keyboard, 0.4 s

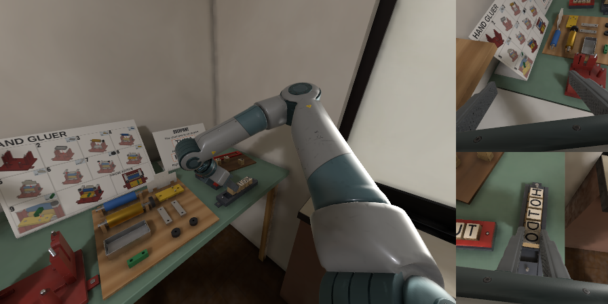R 17 385 500, 47 76 45, 69 0 -72, 27. L -634 111 120, 23 67 70, 93 7 -37, 128. Base. Head -38 25. Camera 435, 0 43 90, 100 0 0

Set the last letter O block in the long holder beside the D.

R> f10 x27
